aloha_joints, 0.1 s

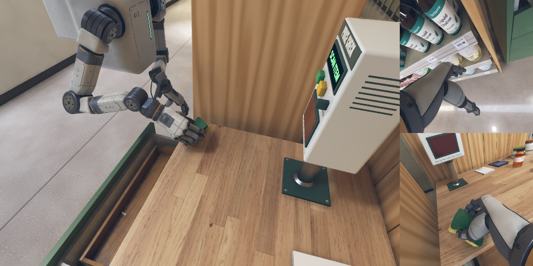R joints -25 24 20 131 33 -48 59, 413 -254 210, 53 56 -64, 75 -65 5, 48, tips 16 12 125, 21 75 126, 4 75 125, -13 71 122, -28 71 109. L joints -6 14 -66 115 -24 -100 82, 194 6 21, -24 -4 -97, -91 -34 24, 96, tips 15 12 123, 21 -106 124, 4 -106 125, -13 -107 122, -28 -104 102. Torso joints 636. Camera 588 -771 706, -23 69 -69, 95 32 1
[-0.111, 0.237, -1.158, 2.009, -0.423, -1.753, 1.432, 1.00, 0.015, 0.012, 0.123, 0.021, -0.106, 0.124, 0.004, -0.106, 0.125, -0.013, -0.107, 0.122, -0.028, -0.104, 0.102, -0.435, 0.411, 0.344, 2.284, 0.575, -0.841, 1.023, 0.50, 0.016, 0.012, 0.125, 0.021, 0.075, 0.126, 0.004, 0.075, 0.125, -0.013, 0.071, 0.122, -0.028, 0.071, 0.109, 0.636]

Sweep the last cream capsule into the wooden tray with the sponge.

[-0.111, 0.237, -1.158, 2.009, -0.424, -1.753, 1.432, 1.00, 0.015, 0.012, 0.123, 0.021, -0.106, 0.124, 0.004, -0.106, 0.125, -0.013, -0.107, 0.122, -0.028, -0.104, 0.102, -0.524, 0.452, 0.419, 2.287, 0.681, -0.785, 0.985, 0.34, 0.015, 0.017, 0.125, 0.021, 0.073, 0.125, 0.004, 0.074, 0.124, -0.013, 0.069, 0.122, -0.028, 0.071, 0.109, 0.636]
